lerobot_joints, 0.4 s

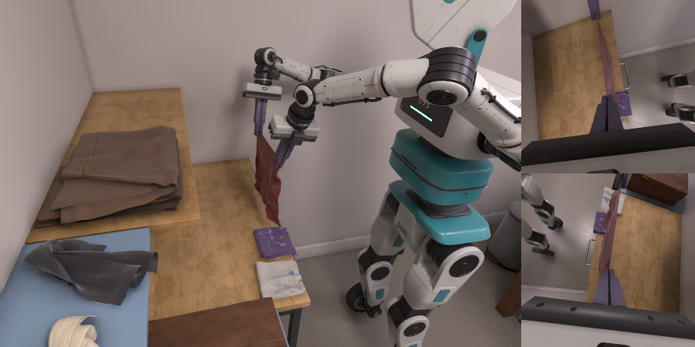R joints 64 51 -41 83 -94 98 -70, 544 -299 1037, 15 36 -92, 98 6 18, 2. L joints 124 2 -129 80 -44 46 -33, 528 -66 1049, 18 -30 -94, -98 -5 -17, 2. Torso joints 408. Base. Camera 764 756 1575, -18 -81 -55, -98 20 3
{"right_j1.pos": 63.9, "right_j2.pos": 50.9, "right_j3.pos": -41.0, "right_j4.pos": 83.4, "right_j5.pos": -94.2, "right_j6.pos": 98.2, "right_j7.pos": -69.5, "right_grip.pos": 2, "left_j1.pos": 124.3, "left_j2.pos": 2.3, "left_j3.pos": -128.5, "left_j4.pos": 80.2, "left_j5.pos": -44.4, "left_j6.pos": 46.2, "left_j7.pos": -33.4, "left_grip.pos": 2, "t1.pos": 408.1, "forward.pos": 0.0, "left.pos": 0.0, "turn_left.pos": 0.0}

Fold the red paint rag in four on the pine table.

{"right_j1.pos": 59.4, "right_j2.pos": 46.9, "right_j3.pos": -31.8, "right_j4.pos": 83.6, "right_j5.pos": -100.8, "right_j6.pos": 103.7, "right_j7.pos": -69.8, "right_grip.pos": 0, "left_j1.pos": 124.4, "left_j2.pos": 2.4, "left_j3.pos": -128.7, "left_j4.pos": 80.3, "left_j5.pos": -44.5, "left_j6.pos": 46.3, "left_j7.pos": -33.4, "left_grip.pos": 2, "t1.pos": 408.3, "forward.pos": -0.1, "left.pos": 0.0, "turn_left.pos": 0.0}
